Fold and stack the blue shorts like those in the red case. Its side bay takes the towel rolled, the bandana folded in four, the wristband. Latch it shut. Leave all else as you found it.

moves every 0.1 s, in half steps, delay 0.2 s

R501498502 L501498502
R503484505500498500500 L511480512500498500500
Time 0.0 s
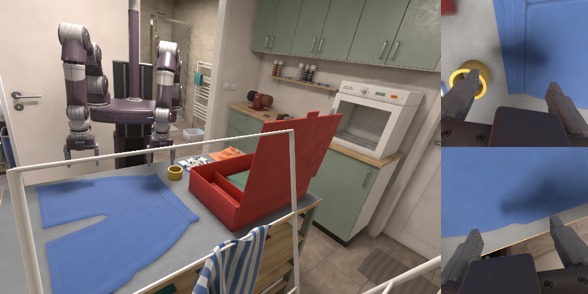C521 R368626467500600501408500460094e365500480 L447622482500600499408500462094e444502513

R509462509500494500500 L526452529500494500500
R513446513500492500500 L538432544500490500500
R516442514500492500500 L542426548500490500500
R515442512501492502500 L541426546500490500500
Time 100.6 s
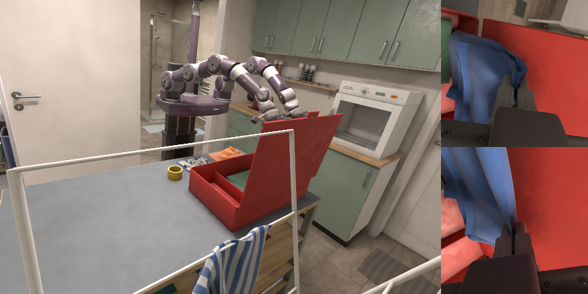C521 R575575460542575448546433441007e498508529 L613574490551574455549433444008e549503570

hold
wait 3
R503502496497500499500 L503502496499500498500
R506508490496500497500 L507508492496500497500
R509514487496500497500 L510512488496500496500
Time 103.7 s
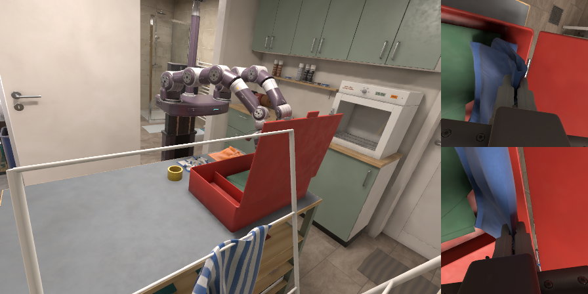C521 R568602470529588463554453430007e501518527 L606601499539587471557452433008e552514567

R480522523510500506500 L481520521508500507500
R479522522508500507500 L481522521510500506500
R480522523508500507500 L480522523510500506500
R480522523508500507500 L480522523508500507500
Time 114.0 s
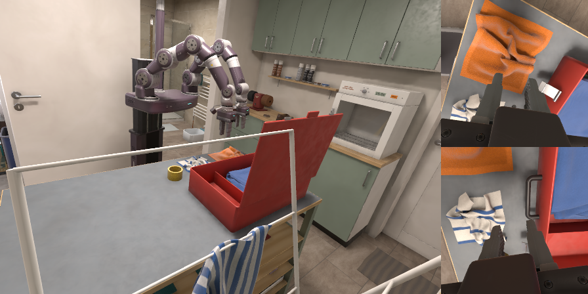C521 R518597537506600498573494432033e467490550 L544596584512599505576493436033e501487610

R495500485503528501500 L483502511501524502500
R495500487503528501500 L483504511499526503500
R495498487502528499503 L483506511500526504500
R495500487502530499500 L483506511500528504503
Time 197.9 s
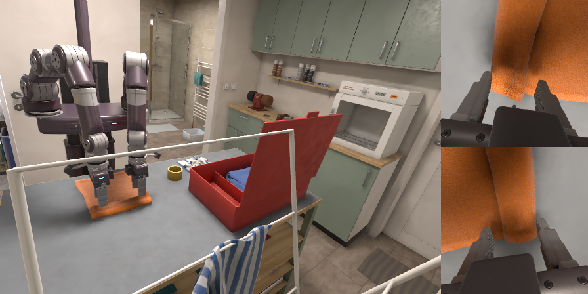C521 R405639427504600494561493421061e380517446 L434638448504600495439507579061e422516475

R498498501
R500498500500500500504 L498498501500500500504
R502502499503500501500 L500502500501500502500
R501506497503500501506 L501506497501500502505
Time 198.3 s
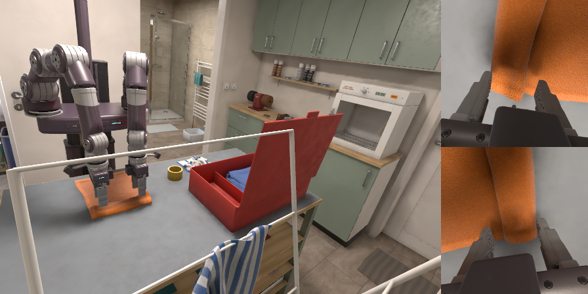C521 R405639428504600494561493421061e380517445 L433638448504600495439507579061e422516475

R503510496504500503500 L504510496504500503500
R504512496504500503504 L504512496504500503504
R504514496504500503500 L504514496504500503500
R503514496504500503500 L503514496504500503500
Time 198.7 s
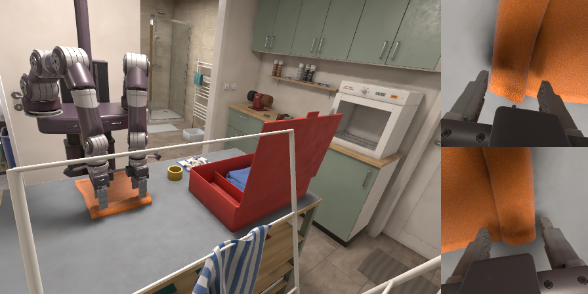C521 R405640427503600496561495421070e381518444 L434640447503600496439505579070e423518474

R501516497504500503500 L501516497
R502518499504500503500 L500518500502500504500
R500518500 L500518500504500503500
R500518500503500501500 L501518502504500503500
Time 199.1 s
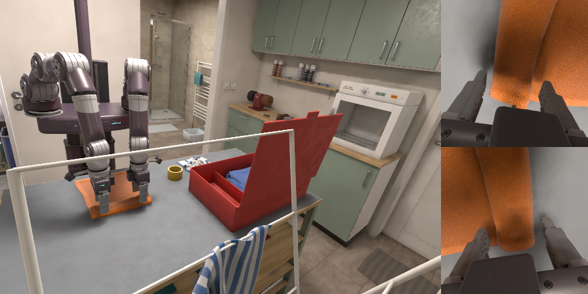C521 R406644426501600499561499421074e382522442 L435643446501600499438501579074e424522473

R498516501504500503500 L500516500
R498516501 L498514501504500503500
R500514500501500502500 L498514501
R500510500501500502500 L498512501501500502500
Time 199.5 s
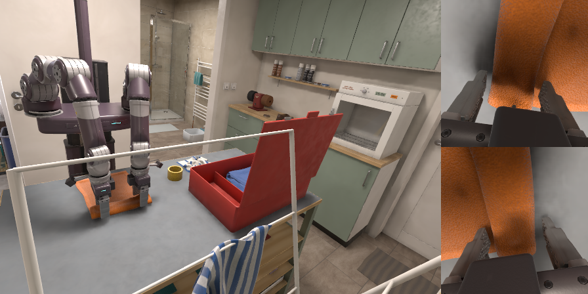C521 R406648425499600502562502421074e383527441 L435647446499600501438498579074e425526471

R498504501 L499506503
R498500501500500500495 L501500502500500500495
L500498500
R502498499500500500494 L501498497500500500495
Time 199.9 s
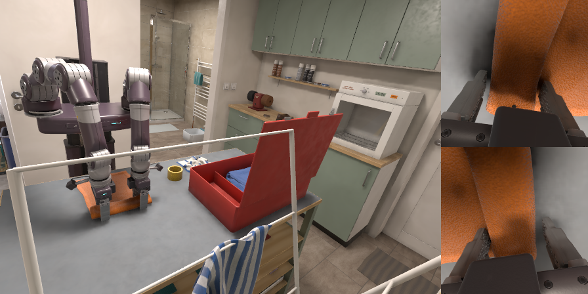C521 R407651425498600503562504421074e384529441 L435650446497600503439496579074e426529471

R503498496
R503498496500500500495 L501498497500500500493
L503498496
R502498499500500500494 L503498496500500500495
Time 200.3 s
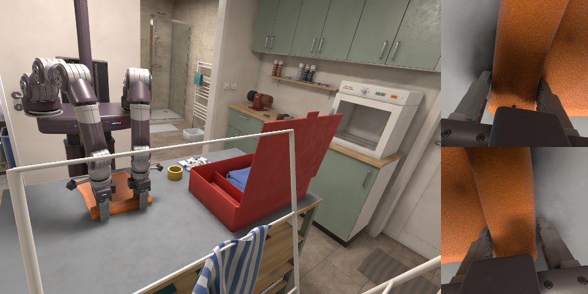C521 R407650425497600503562504421063e384530440 L436650445497600503439496579064e426529471

R501498497 L502498499
R503500496500500500494 L502498499500500500494
L501498497
R502498499501500502494 L501498497500500500495
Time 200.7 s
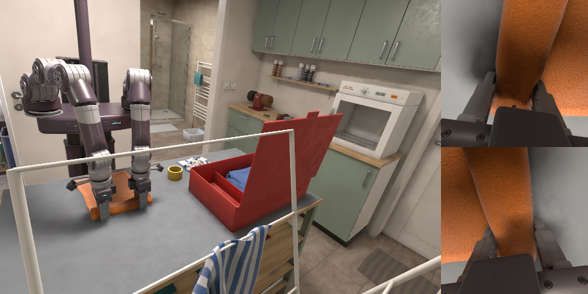C521 R407650424497600503562504421052e384530440 L436650444497600503439496579052e426530471

R503496496 L502498499
R503498496502500499495 L504498498501500502494
R501498497 L503498496
R502498499500500500494 L501498497500500500494
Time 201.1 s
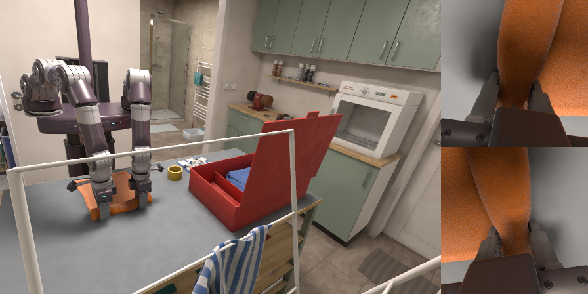C521 R408650423496600503562505421040e384531440 L437650444497600503439496579041e426530471

R502498499 L502498499
R502498499 L502498499
hold
hold
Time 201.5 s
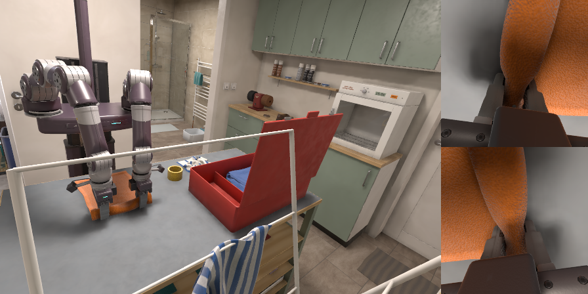C521 R409650422497600504562505421030e384531439 L437650443497600504439495579029e427531471

hold
hold
R497496504499500498500 L497496504499500498500
R496494504496500497500 L496494504496500497500
R495492507496500496500 L495492507496500497500
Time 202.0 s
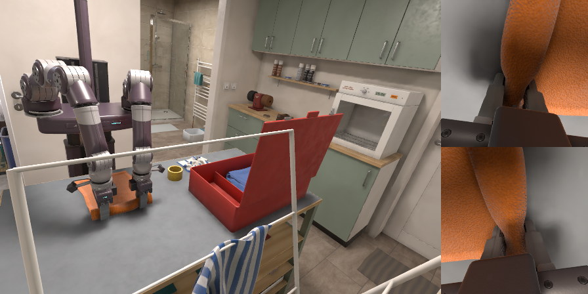C521 R409650422497600504562505421030e384531439 L438650443497600504439495579029e427531471

R495492507496500496500 L495492507496500496503
R493492508496500497500 L493492508
R493492508496500497503 L493492508496500497500
R493492508496500497500 L493492508496500497500
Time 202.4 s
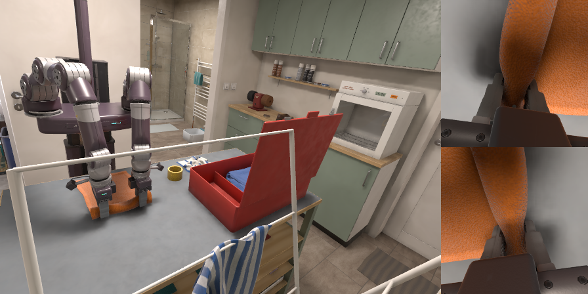C521 R408649423500600501562501421030e383529440 L437648444499600501439499579032e426528471

R492494511496500497500 L492492511496500497500
R492494511496500497500 L492494511496500497500
R490494512497500499504 L492494511496500497504
R490494512 L490494512
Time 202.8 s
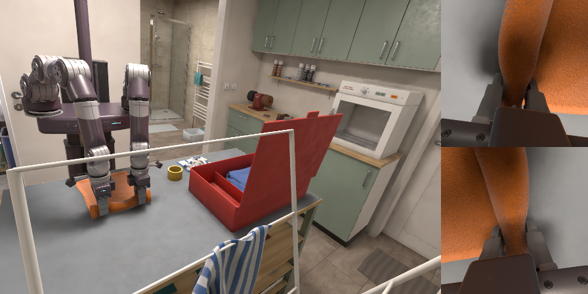C521 R407648425502600498562498421033e383526441 L435647445501600498439502579032e425526471

R490494512 L490494512
R490496512 L490496512
R488496513500500500503 L491496513500500500504
R489496514 L489498514
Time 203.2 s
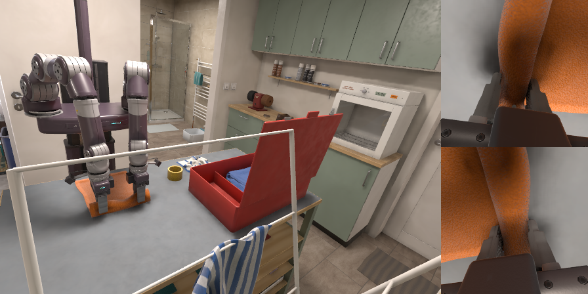C521 R405647427502600497562497421037e383525443 L434646447502600497439504579036e424524472

R491496513 L488498513
R493498508
L497498504
hold
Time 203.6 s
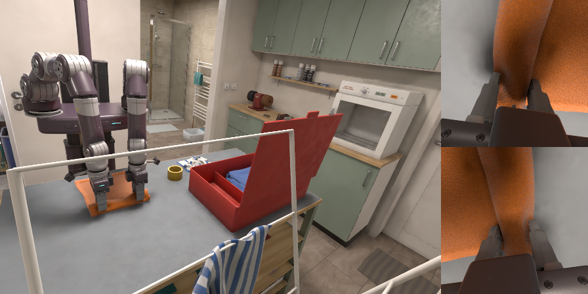C521 R403647430502600497562497421040e383523444 L432646450502600497438504579040e423522472

hold
R502498499500500500517 L502496499503500501516
R503496496503500501530 L503496496504500503530
R504496496504500503500 L504496494504500503500
R504498496504500503500 L504498496504500503500
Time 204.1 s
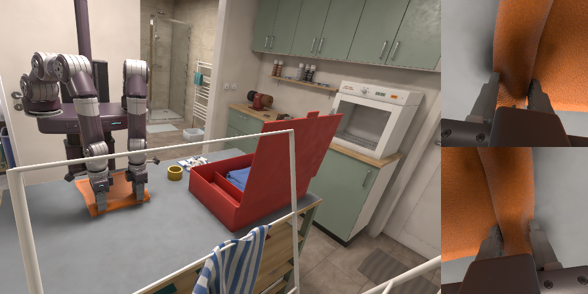C521 R403647429502600497562497421041e382523444 L432646450502600498439503579054e423522472

R501502497504500503500 L503502496504500503500
R500504500504500503500 L500506500
R498510501504500503500 L498508501504500503500
R498514501 L499512503
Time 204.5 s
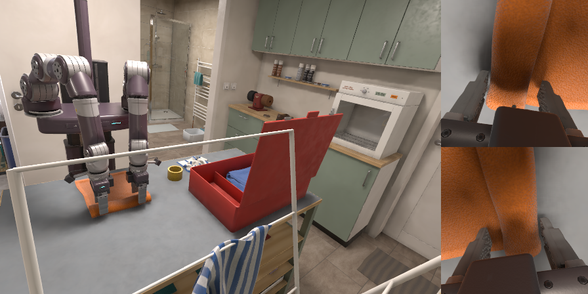C521 R404647428500600500562500421070e382524443 L433646449499600501439499579070e424524472

R500514500501500502500 L499514503
R501512502501500502494 L499512503501500502493
R500506500 L500508500
R501500497500500500493 L501502497500500500492
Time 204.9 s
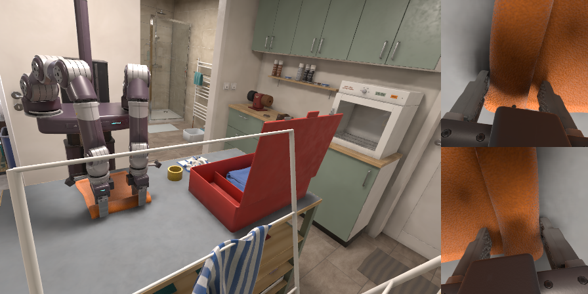C521 R404650428498600502562503421070e383527442 L433649449498600502439497579070e424526471

R503500496 L503498496
R503500496500500500494 L503498496500500500492
R503498496 L503498496500498500493
R503498496500500500493 L503498496500498500494
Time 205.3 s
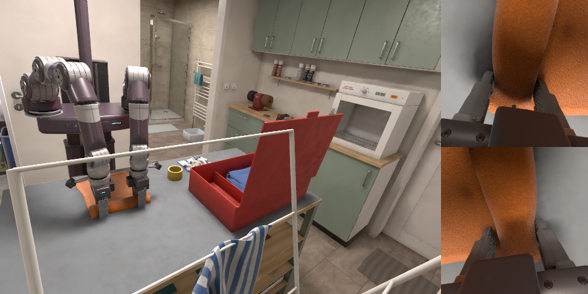C521 R405651427498600503562504421057e384529441 L433650448498600503439496579058e425528471

R503498496 L503498496
R503498496500500500494 L503498496501502502494
R503498496 L503498496
R503498496501500502494 L503500496500500500494
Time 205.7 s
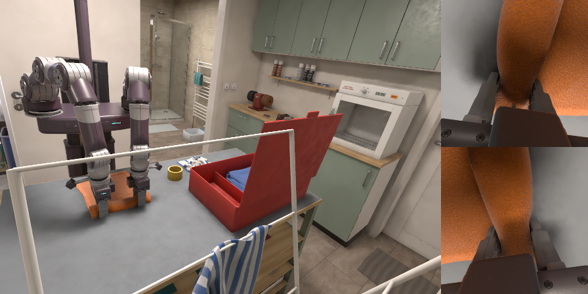C521 R405651426497600503562504421044e384529441 L434650447497600503438496578044e425528471

L504500498
R503500496500500500493 L504498498500500500494
R503500496 L503498496
R503498496500500500494 L501498497500500500493
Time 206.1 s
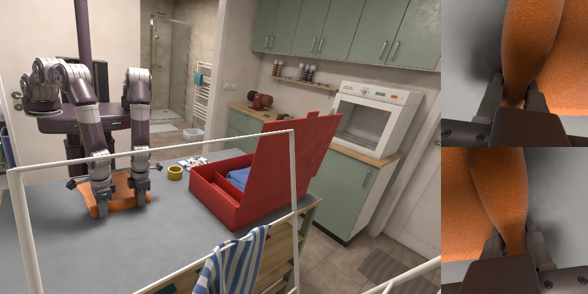C521 R406651426496600504562505422032e384530440 L435650446497600504438495579032e426529471

R503498496 L503498496
R503500496 L503498496
hold
hold
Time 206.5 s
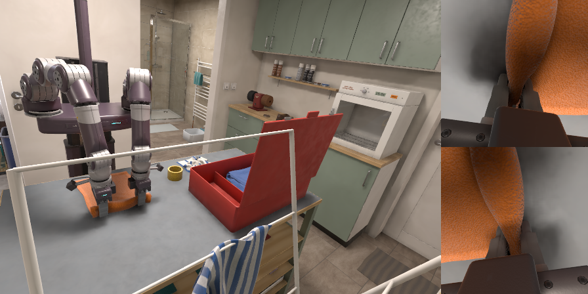C521 R407651424496600504562505422020e384530440 L436650445497600504438495579019e426530471

hold
R497494504499500498503 L497496504499500498503
R496490506496500496504 L496494504496500497505
R494490510496500496500 L493492508496500496500
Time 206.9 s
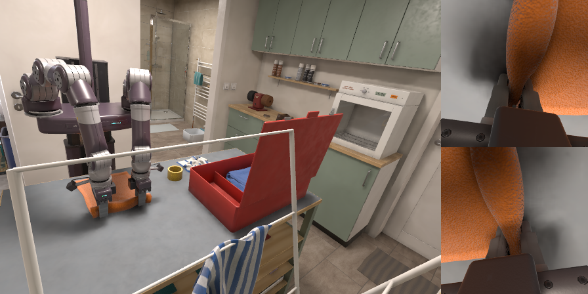C521 R407651424497600504562505422020e384531440 L436650445497600504438495579020e426530471

R492490511496500496503 L492490511496500496500
R491492509496500497500 L494490510496500496500
R491492509496500497503 L494492510496500497506
R492492511496500497500 L492494511496500497500
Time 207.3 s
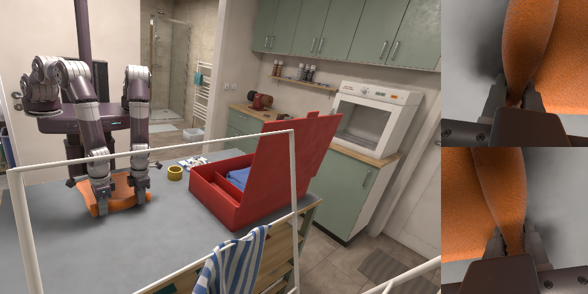C521 R406649426500600501562501421027e383527441 L435648446500600500438499579024e425527471

R491494513496500497504 L490494512496500497504
R489494514496500497500 L488494513
R489494514497500499504 L488494513499500498503
R490494512 L489494514
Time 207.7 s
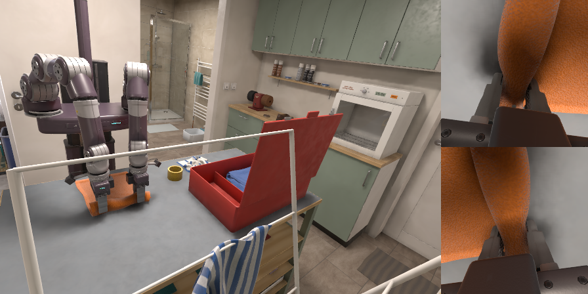C521 R404648428502600498562497421034e383525443 L433647448501600498438503579034e424524471

R487498513500500500503 L489496514500500500503
R487498513 L489498514
R489496514500500500503 L489498514500500500504
R489496514 L488496515
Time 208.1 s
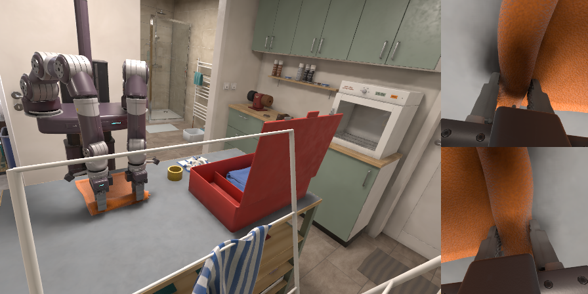C521 R402647431502600497562496421041e383523444 L431647451502600498438503579040e423523472

R488498515 L488496515
R488500515 L488498515
R488500515500500500504 L488500515500500500504
R489498514 L488500515
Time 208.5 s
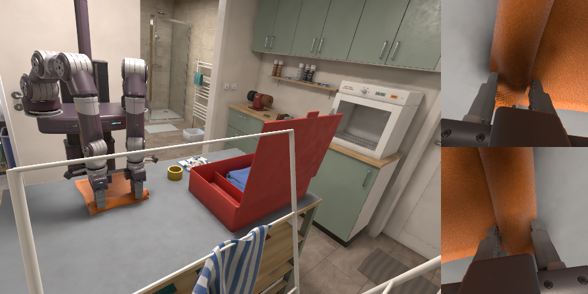C521 R400647433502600497562496421044e382522445 L429646454502600497438503579044e422521472

R489498514 L489498514
R488498515 L489498514
R488498515500500500503 L489498514499500498503
R488500515 L488498513
